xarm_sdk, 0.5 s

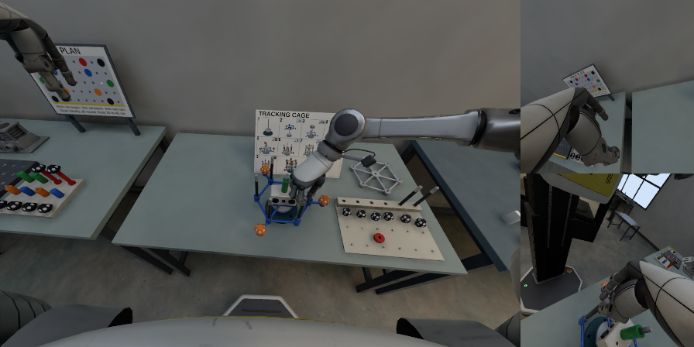R 433 -125 1014, -6 -8 -100, -45 89 -5, 2, tips 17 42 134, 25 63 134, 6 58 130, -11 43 72. L 503 418 1312, 0 0 -100, -87 -49 0, 35, tips 13 -16 134, 16 -87 136, 7 -47 80, -11 -43 71. Base. Camera 132 4 1486, 64 2 -77, 3 -100 0
right.set_servo_cartesian([432.6, -125.4, 1014.3, -177.4, -4.9, -153.4])
right.set_gripper_position(13)
right.move_thumb(17.2, 42.4, 134.4)
right.move_index(25.3, 62.9, 134.0)
right.move_middle(5.9, 57.6, 130.0)
right.move_ring(-10.7, 43.5, 71.8)
left.set_servo_cartesian([503.1, 418.3, 1311.7, -179.9, 0.0, -60.5])
left.set_gripper_position(285)
left.move_thumb(12.9, -15.6, 133.7)
left.move_index(15.8, -86.6, 135.5)
left.move_middle(6.9, -46.7, 79.8)
left.move_ring(-11.1, -43.4, 71.0)
base.move(0.0, 0.0, 0.0)

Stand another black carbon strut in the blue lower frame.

right.set_servo_cartesian([432.0, -125.4, 995.4, -177.4, -4.8, -153.4])
right.set_gripper_position(0)
right.move_thumb(19.1, 49.7, 132.3)
right.move_index(24.5, 58.2, 131.8)
right.move_middle(5.8, 55.4, 129.0)
right.move_ring(-10.6, 43.4, 71.1)
left.set_servo_cartesian([503.0, 418.2, 1311.7, -179.9, 0.0, -60.5])
left.set_gripper_position(286)
left.move_thumb(13.0, -15.3, 133.7)
left.move_index(16.3, -87.0, 135.5)
left.move_middle(6.9, -46.8, 79.7)
left.move_ring(-11.1, -43.6, 70.7)
base.move(0.0, 0.2, 0.0)
